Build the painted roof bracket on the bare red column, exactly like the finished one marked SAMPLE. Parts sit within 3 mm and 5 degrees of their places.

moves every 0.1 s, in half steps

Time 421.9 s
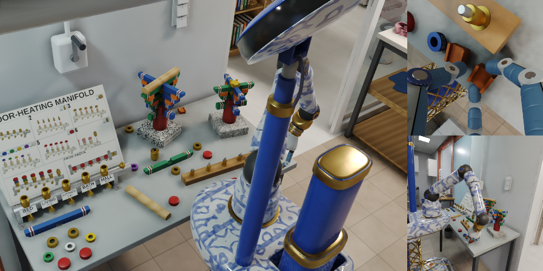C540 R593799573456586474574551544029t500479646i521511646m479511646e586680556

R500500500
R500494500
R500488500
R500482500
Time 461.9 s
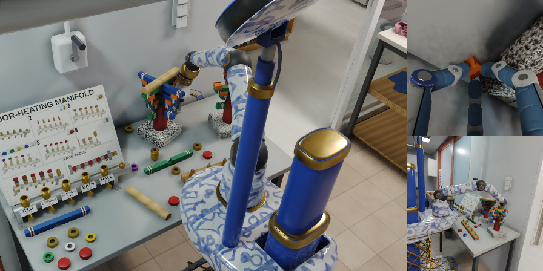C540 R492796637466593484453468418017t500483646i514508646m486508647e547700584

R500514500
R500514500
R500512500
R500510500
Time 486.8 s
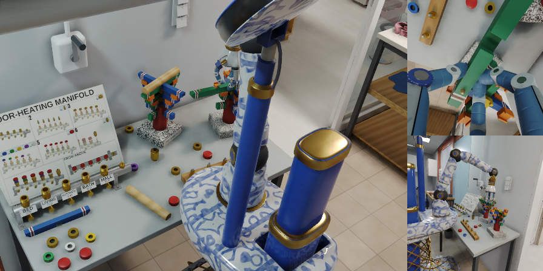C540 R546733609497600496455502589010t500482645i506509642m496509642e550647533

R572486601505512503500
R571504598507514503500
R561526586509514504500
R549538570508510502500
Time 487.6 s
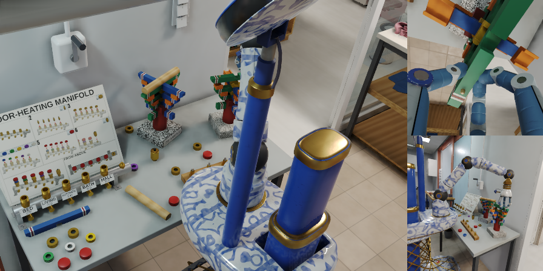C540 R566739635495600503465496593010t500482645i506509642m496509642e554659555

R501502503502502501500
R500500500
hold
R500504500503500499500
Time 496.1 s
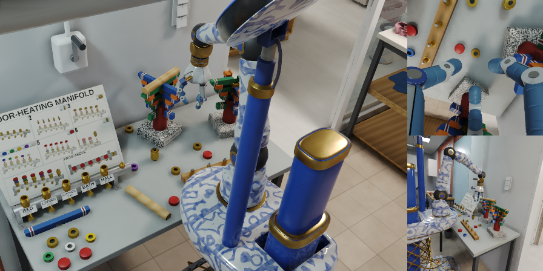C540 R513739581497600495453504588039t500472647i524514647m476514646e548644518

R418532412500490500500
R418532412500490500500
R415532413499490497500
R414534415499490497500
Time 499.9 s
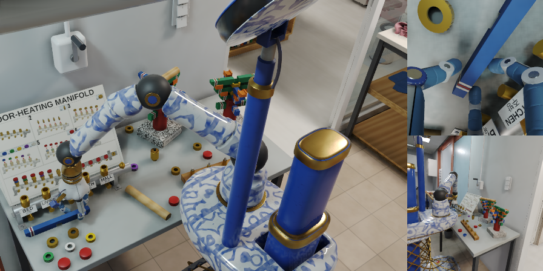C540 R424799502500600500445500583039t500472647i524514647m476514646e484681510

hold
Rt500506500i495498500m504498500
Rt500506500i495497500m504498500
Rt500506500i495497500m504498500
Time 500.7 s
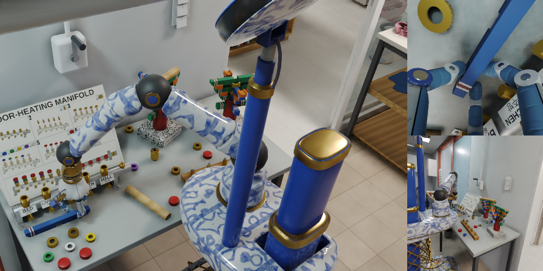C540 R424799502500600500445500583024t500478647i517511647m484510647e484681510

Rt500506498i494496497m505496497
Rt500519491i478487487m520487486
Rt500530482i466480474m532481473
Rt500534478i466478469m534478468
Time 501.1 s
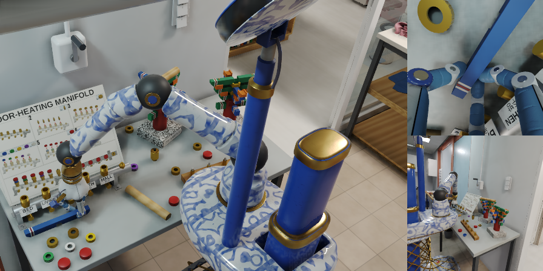C540 R424799502500600500445500583011t500480646i506508642m494508642e484681510

Rt500534478i473479474m527479473
R500498500t500533479
R500494500
R500488500
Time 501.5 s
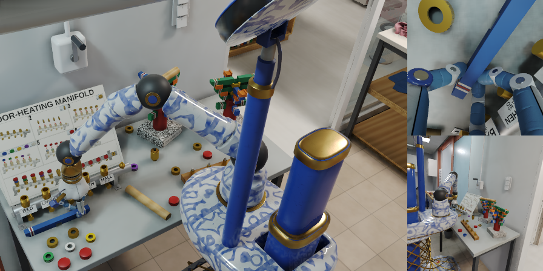C540 R424798502500600500445500583010t500481646i505508642m495508642e484681510

R500482500
R500476500
R500470500
R502470501
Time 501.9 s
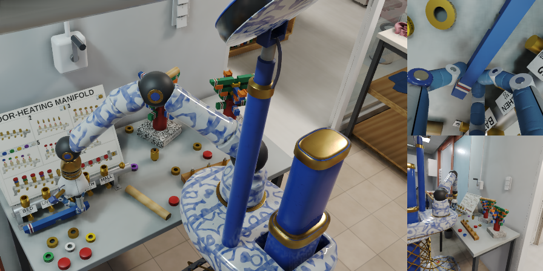C540 R424793502500600500445500583010t500481646i504508642m495508642e486678510

R502472501
R500480500
R500492500
hold
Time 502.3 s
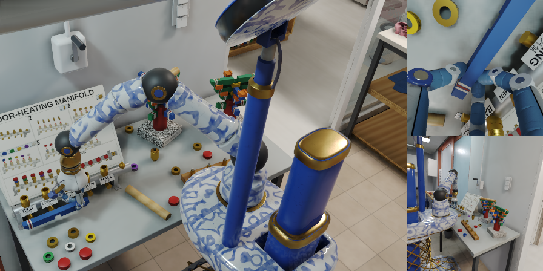C540 R424789503500600500445500583010t500481646i504508642m495508642e488676510

hold
R506488501
R513478502500498500500
R517472501
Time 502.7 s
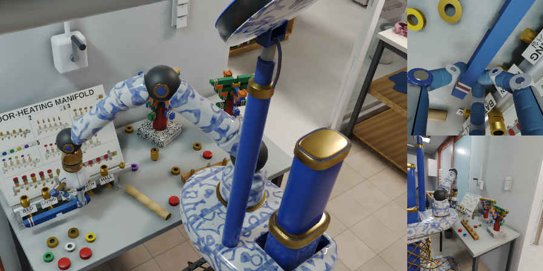C540 R426786503500600500444500583010t500481646i504508642m495508642e489674510

R519470502498498499500
R531452504498496499500
R545430508498492499500
R558412512498490499500
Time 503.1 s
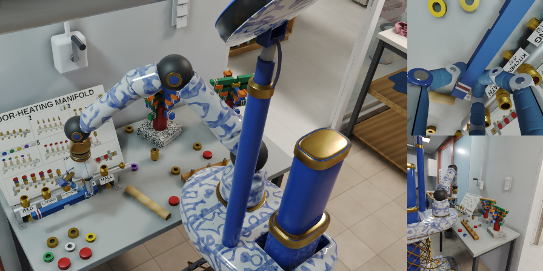C540 R433774504500600499441501581010t500481646i504508642m495508642e497665511

R567406517498488499500
R576406523499488497500
R581410530499486497500
R585416536499484497500
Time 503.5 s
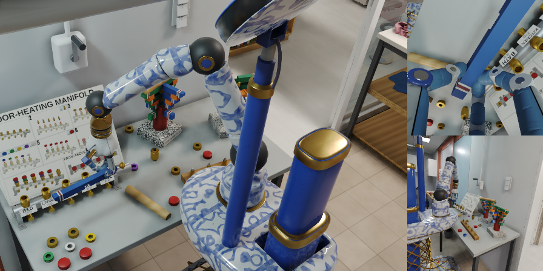C540 R449754509500600498433501575010t500481646i504508642m495508642e517652512

R588424544500482496500
R590434554498480495500
R591444561498478495500
R594456569498476495500
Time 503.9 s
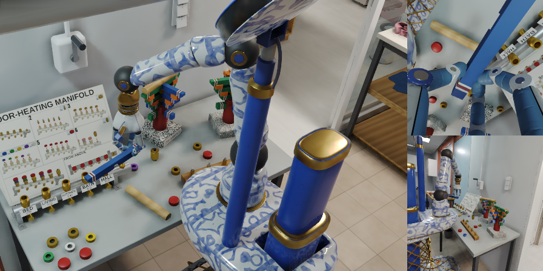C540 R468741520502600497423503564010t500481646i504508642m495508642e538644509

R593466575500474496500
R590474580499472497500
R588478584497470496500
R589482589497468496500
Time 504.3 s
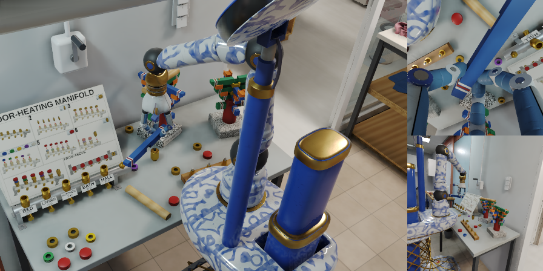C540 R488735537503600496411504546010t500481646i504508642m495508642e552642504

R585484591499468497500
R582484594499468497500
R578484597499470497500
R574486600502470496500
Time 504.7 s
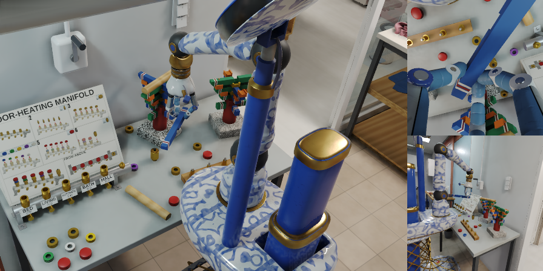C540 R505731556504600496403505525010t500481646i504508642m495508642e556642503

R574486601502470496500
R569486606502472496500
R564488608501474498500
R560488611502478496500
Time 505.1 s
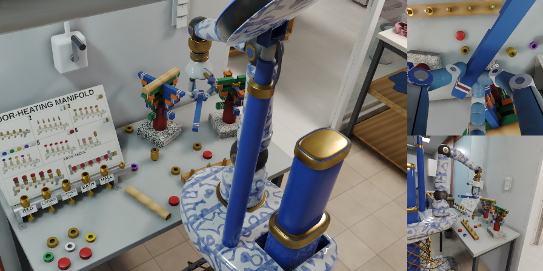C540 R519728578506600497400506505010t500481646i504508642m495508642e553642509

R557486613504480497500
R553486616504482495500
R551488617504484495500
R546492617504486495500
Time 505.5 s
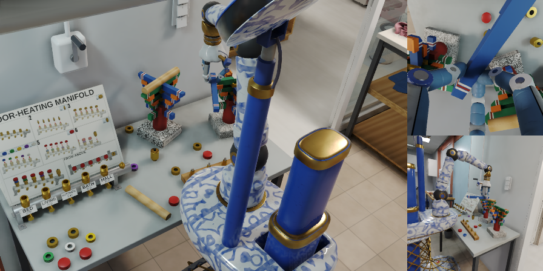C540 R531725602509600499401509493010t500481646i504508642m495508642e546645523

R544496621504488495500
R544502621504486495500
R543508620504484497500
R544520616502480496500
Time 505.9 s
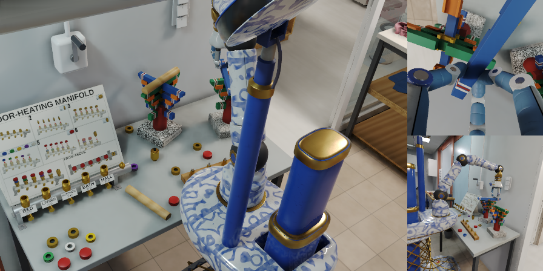C540 R540725626511599501402512483010t500481646i504508642m495508642e541652542

R542532611499476497500
R535540590498476499500
R527540564498480499500
R519532540500486500500
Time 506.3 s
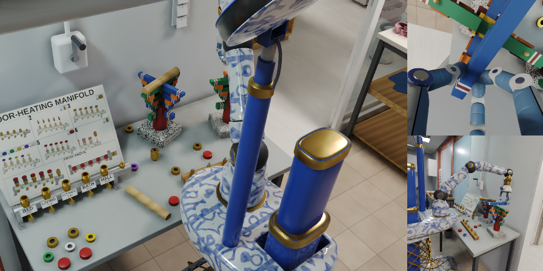C540 R547733643512599500406512467010t500481646i504508642m495508642e542665560

R511522523500490500500
R506512510500494500500
R501504503
hold
hold
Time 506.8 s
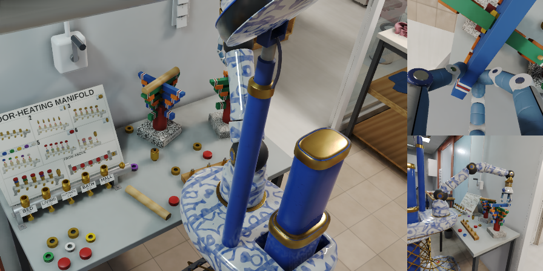C540 R548735645512599501407512464010t500481646i504508642m495508642e542667563

R499502502
R497504505503502499500
R496506505504502502500
R497508501502500501500
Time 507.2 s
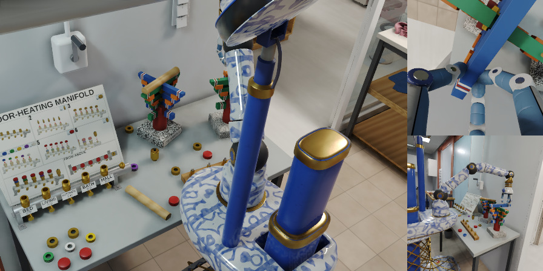C540 R548736645512599502407512465010t500481646i504508642m494508642e542667563

R500510500
R500512500
R500512500
R500510500
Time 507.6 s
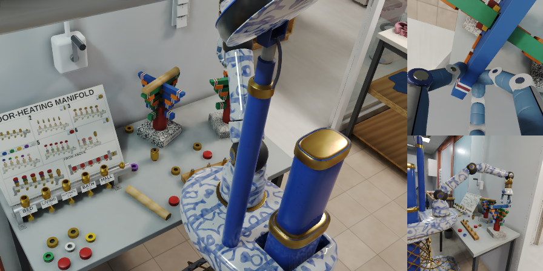C540 R548738645512599502407512465010t500481646i504508642m494508642e542667563

R500510500
R503510499
hold
R501504498
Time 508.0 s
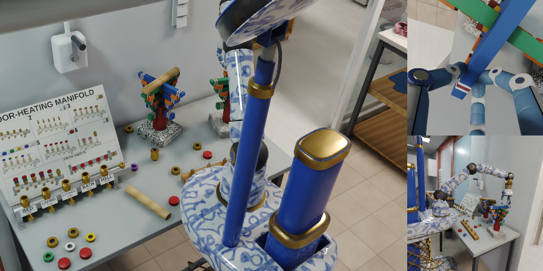C540 R548739645512599502407512465010t500481646i504508642m494508642e542667563

R500504500
hold
R499502502
R497502501
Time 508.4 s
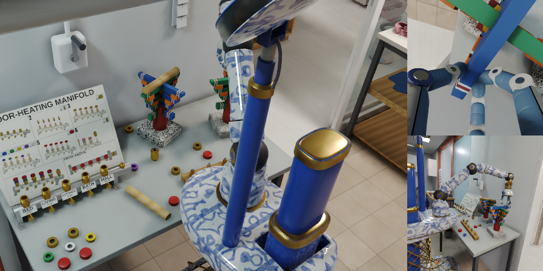C540 R548740646512599502407512465010t500481646i504508642m495508642e542668563

R497502501
R496502500
R498502499
R501504498
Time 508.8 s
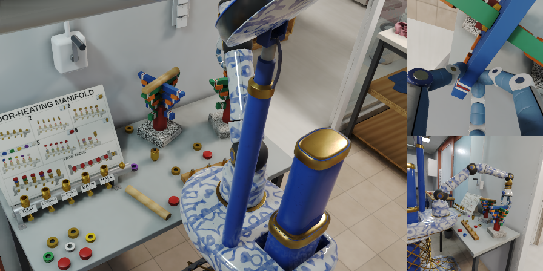C540 R547740646512599502407512464010t500481646i504508642m495508642e542668563

R503504499
R503504499
R502504501
R502506501
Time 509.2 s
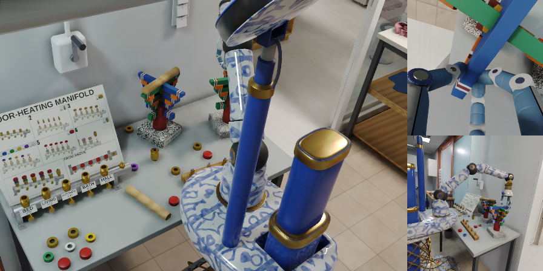C540 R548741646512599502407512465010t500481646i504509642m494508642e542668563

hold
R498504499
hold
R496502498
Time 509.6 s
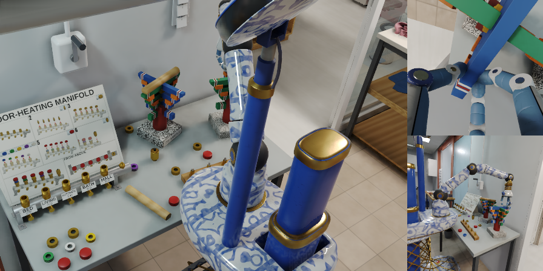C540 R548741646512599502407512465010t500481646i504509642m494508642e542668563

R498502499499500502500
R500504500500500504500
R504506500498500508500
R506504501496500509500
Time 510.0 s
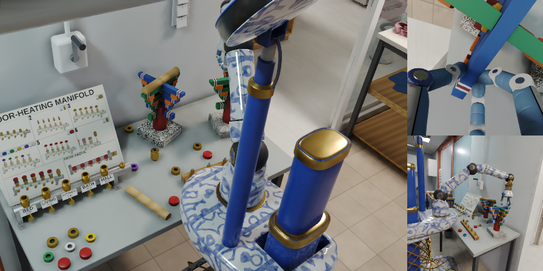C540 R548742645508600501407508464010t500481646i504509642m494508642e543668564

R505504503496498509500
R504504502498498508500
hold
R500502500499500502500
